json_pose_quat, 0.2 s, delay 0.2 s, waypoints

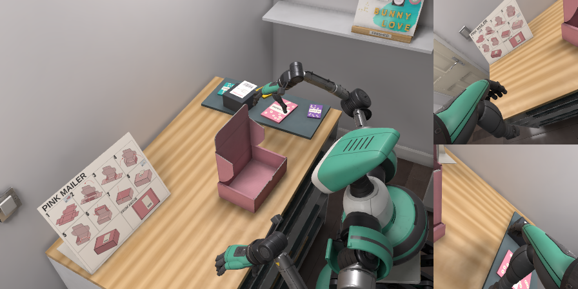R 525 -391 1011, 0 -1 -100, 98 -20 0, 96, tips 15 -21 118, 21 115 119, 4 116 120, -13 117 116, -28 112 96. L 442 367 1017, 0 0 -100, -100 8 0, 77, tips 15 -1 125, 21 -93 126, 4 -93 125, -12 -93 121, -28 -95 107. Base. Camera 203 1009 2173, 28 -67 -69, -95 -31 -8
{"right": {"position": [0.525, -0.391, 1.011], "rotation": [0.002, 0.776, 0.631, -0.002], "gripper": 0.096, "thumb": [0.015, -0.021, 0.118], "index": [0.021, 0.115, 0.119], "middle": [0.004, 0.116, 0.120], "ring": [-0.013, 0.117, 0.116], "little": [-0.028, 0.112, 0.096]}, "left": {"position": [0.442, 0.367, 1.017], "rotation": [0.002, -0.678, 0.735, -0.002], "gripper": 0.077, "thumb": [0.015, -0.001, 0.125], "index": [0.021, -0.093, 0.126], "middle": [0.004, -0.093, 0.125], "ring": [-0.012, -0.093, 0.121], "little": [-0.028, -0.095, 0.107]}, "base": [0.000, 0.000, 0.000]}

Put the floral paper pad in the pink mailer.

{"right": {"position": [0.526, -0.392, 1.010], "rotation": [0.004, 0.775, 0.632, 0.000], "thumb": [0.015, -0.022, 0.117], "index": [0.021, 0.115, 0.118], "ring": [-0.013, 0.116, 0.116], "little": [-0.028, 0.113, 0.096]}, "left": {"position": [0.443, 0.366, 1.017], "rotation": [0.001, -0.674, 0.739, -0.002], "index": [0.021, -0.092, 0.126]}, "base": [-0.002, -0.104, 0.078]}
